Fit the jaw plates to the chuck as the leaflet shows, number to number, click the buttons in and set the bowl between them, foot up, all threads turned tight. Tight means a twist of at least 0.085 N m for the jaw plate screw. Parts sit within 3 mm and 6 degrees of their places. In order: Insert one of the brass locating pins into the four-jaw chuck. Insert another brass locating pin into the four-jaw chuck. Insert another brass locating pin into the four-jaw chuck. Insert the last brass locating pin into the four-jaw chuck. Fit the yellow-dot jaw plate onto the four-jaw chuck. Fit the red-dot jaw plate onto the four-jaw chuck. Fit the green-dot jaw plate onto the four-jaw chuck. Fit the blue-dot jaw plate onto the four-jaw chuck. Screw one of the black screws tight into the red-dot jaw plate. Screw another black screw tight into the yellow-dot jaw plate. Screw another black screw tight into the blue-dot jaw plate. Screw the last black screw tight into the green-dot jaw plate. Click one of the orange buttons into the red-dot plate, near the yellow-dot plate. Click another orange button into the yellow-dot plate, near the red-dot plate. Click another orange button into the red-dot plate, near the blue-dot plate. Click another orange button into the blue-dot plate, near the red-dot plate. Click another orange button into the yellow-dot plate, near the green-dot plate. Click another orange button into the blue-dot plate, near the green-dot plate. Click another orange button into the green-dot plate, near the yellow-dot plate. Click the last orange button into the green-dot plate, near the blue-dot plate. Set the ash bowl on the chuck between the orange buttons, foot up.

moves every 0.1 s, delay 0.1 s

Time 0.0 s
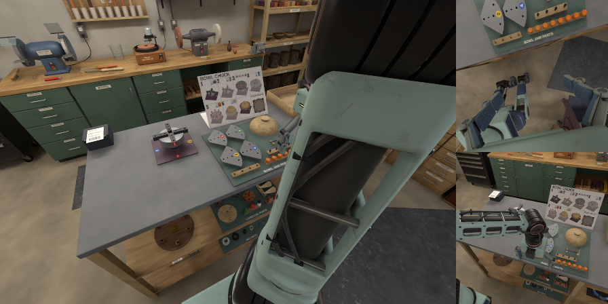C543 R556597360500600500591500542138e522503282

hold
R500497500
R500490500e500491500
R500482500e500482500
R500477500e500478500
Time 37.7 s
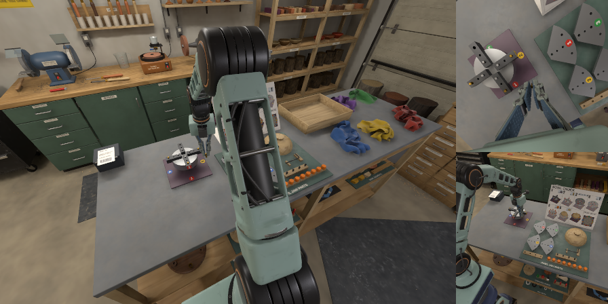C543 R471640403500600508599499513006e497525326

R448498542501494501500
R452498539501494501500
R457498536502495501500
R465497529502496501500
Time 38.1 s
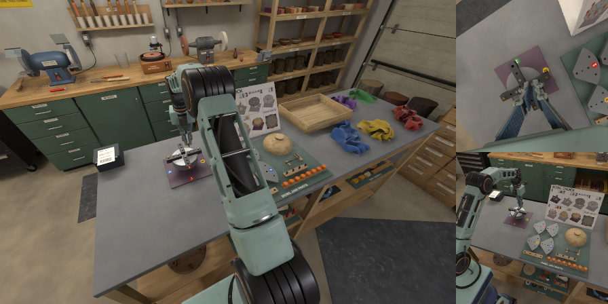C543 R449640420499600507597500523006e486544339

R474498522501497501500
R486498513501498501500
R494499506
hold
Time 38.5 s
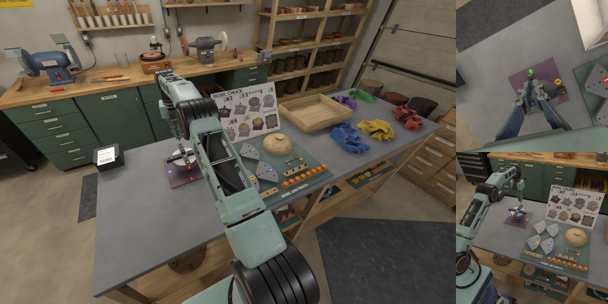C543 R437639429498600507596500528006e479562345

hold
R501500500
hold
hold
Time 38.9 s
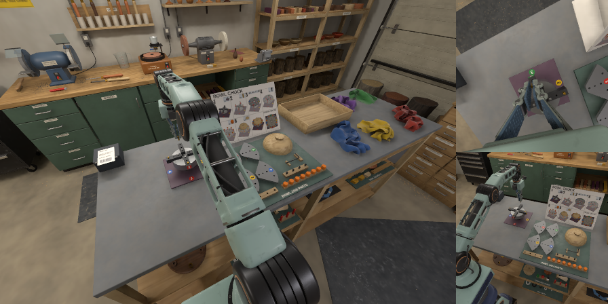C543 R437639430497600508596500528006e479563346

hold
R499507500
R499513500
R500516500
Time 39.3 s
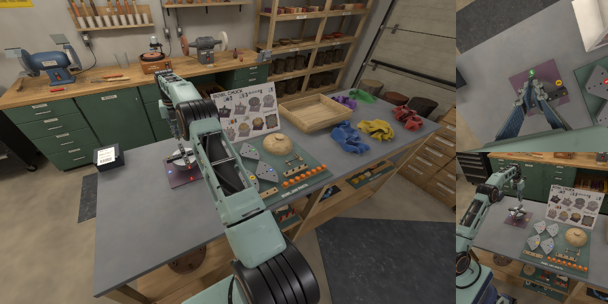C543 R437640430497600508596500528006e479563346

R500515500
R500513500
R500510500
R500505500
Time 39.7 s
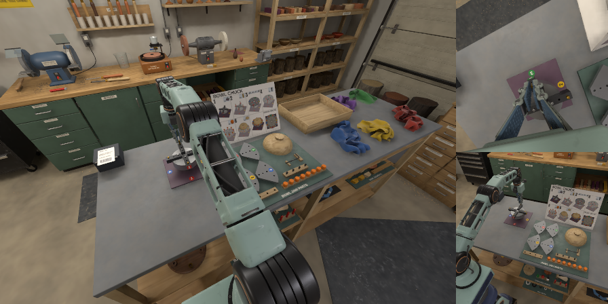C543 R437646430497600508596500528006e479564346

hold
hold
hold
hold
R500504500
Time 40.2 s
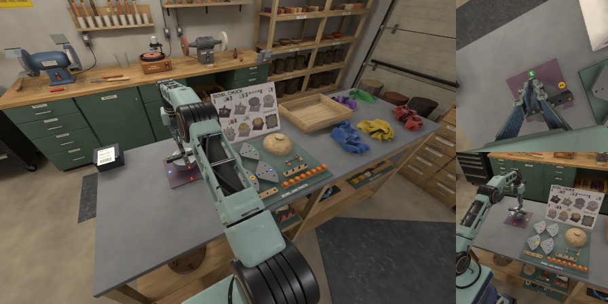C543 R437648430497600508596500528006e479564346

R500508500
R500508500
R500503500500500499513
hold
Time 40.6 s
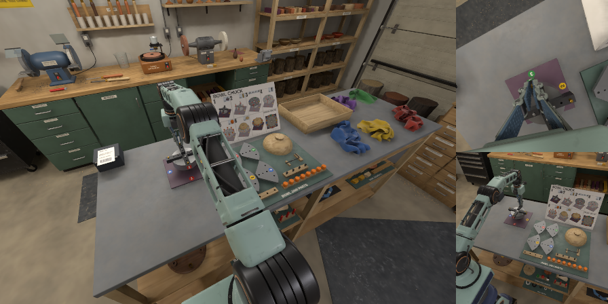C543 R437650430497600508596500528007e478565347

R500500500500500500500
R500500500
hold
hold
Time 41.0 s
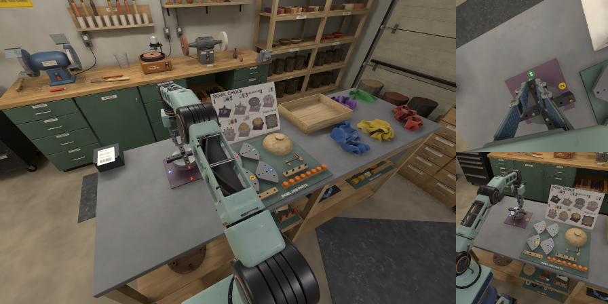C543 R437650430498600508596500528020e478566347

hold
hold
R500489500
R503479499500499500540
R519479491500497500540
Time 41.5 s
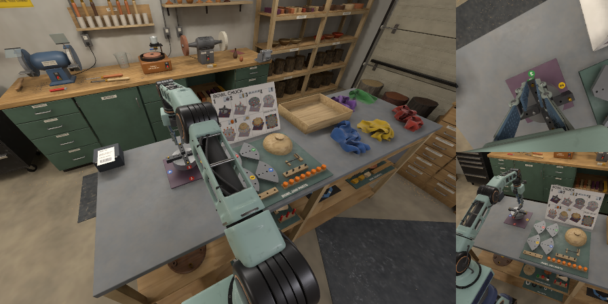C543 R437647430498600508596500528020e478565346

R536487482499494499540
R549494476499492499540
R555500473498491499540
R559503471498491498540
